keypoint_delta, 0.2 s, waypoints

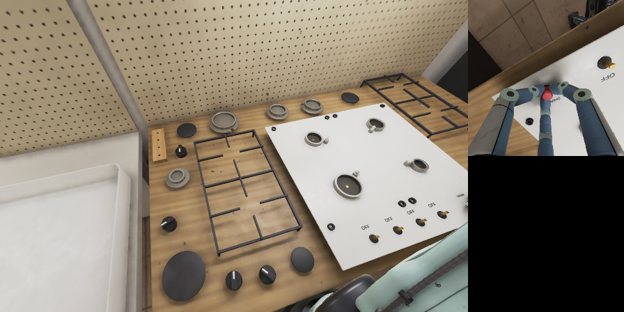R 635 471 206, -1 100 0, -73 -1 68, 10, tips 0 -11 145, 12 8 146, -12 6 145. Base. Head -17 53. Camera 1350, 0 79 61, 100 0 0

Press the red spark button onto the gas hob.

R500512499506500494494500506t500523485i471481477m529487479
